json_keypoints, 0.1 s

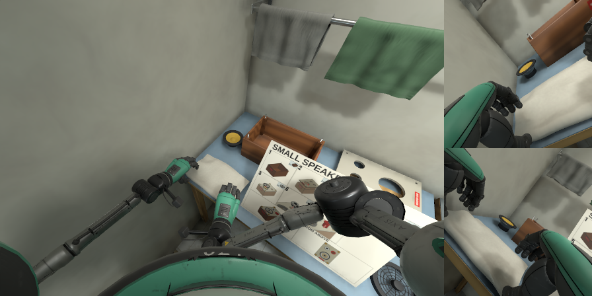R 336 -17 55, 53 -11 -84, 81 -21 54, 58, tips 15 10 125, 21 84 125, 4 83 126, -12 84 122, -28 87 109. L 444 121 59, 35 -22 -91, -77 48 -41, 45, tips 15 -17 124, 21 -77 126, 4 -77 125, -12 -77 121, -27 -79 109. Base. Head 0 50. Camera 83 -11 669, 63 0 -77, 0 -100 -1
{"right": {"points": [272.1, -4.6, 155.9, 304.3, -9.2, 33.9, 368.0, -25.4, 76.6], "thumb": [14.8, 10.3, 124.6], "index": [21.0, 83.8, 125.4], "middle": [3.6, 83.5, 125.6], "ring": [-12.3, 83.9, 121.6], "little": [-27.5, 86.6, 109.2]}, "left": {"points": [401.5, 147.3, 168.4, 418.6, 137.2, 45.6, 469.1, 105.7, 72.6], "thumb": [14.8, -16.7, 124.2], "index": [21.3, -76.7, 125.5], "middle": [3.7, -77.4, 125.1], "ring": [-12.2, -76.9, 121.3], "little": [-27.5, -79.4, 109.4]}, "base": [0.0, 0.0, 0.000], "head": [-0.002, 0.872]}

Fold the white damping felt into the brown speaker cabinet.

{"right": {"points": [265.2, -3.5, 176.9, 295.6, -6.9, 54.3, 361.1, -21.5, 96.6], "thumb": [14.9, 9.5, 124.6], "index": [20.9, 84.3, 125.4], "middle": [3.6, 84.0, 125.6], "ring": [-12.3, 84.4, 121.6]}, "left": {"points": [392.3, 154.1, 187.7, 409.4, 143.9, 65.0, 459.7, 112.5, 91.9], "thumb": [14.9, -16.2, 124.3], "index": [21.3, -76.7, 125.6], "middle": [4.1, -78.1, 125.0], "ring": [-12.2, -77.0, 121.3], "little": [-27.4, -79.4, 109.4]}, "base": [0.0, -0.1, 0.000]}
